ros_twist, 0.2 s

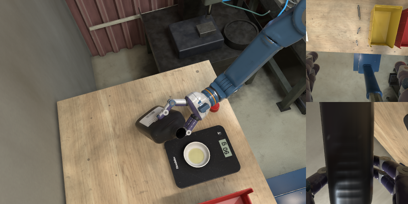R 656 -436 132, 95 31 -9, -28 65 -71, 49, tips 0 -41 145, 12 26 146, -12 25 146. L 549 224 459, 0 0 -100, 0 -100 0, 126, tips 0 75 145, 12 -74 147, -12 -74 147. Camera 716 -166 838, -5 -46 -89, -96 26 -8

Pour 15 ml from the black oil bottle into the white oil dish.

right_twist: {linear: {x: -0.085, y: 0.008, z: -0.044}, angular: {x: -0.60, y: -0.24, z: 0.22}}
right_gripper: {position: 0.035}
right_thumb: {thumb_x: 0.000, thumb_y: 0.000, thumb_z: 0.000}
right_index: {index_x: 0.000, index_y: 0.000, index_z: 0.000}
right_middle: {middle_x: 0.000, middle_y: 0.000, middle_z: 0.000}
left_twist: {linear: {x: -0.001, y: 0.001, z: -0.002}, angular: {x: 0.00, y: 0.00, z: 0.00}}
left_gripper: {position: 0.126}
left_thumb: {thumb_x: 0.000, thumb_y: 0.000, thumb_z: 0.000}
left_index: {index_x: 0.000, index_y: 0.000, index_z: 0.000}
left_middle: {middle_x: 0.000, middle_y: 0.000, middle_z: 0.000}
